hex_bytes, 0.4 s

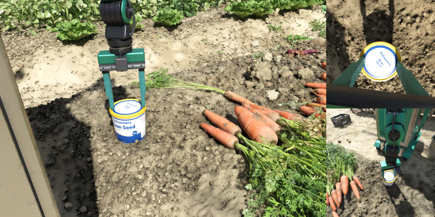R -126 361 700, 0 100 0, 100 0 8, 86. Camera 585, -2 48 88, 100 4 0

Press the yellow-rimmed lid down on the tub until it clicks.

8017FD877800800800540
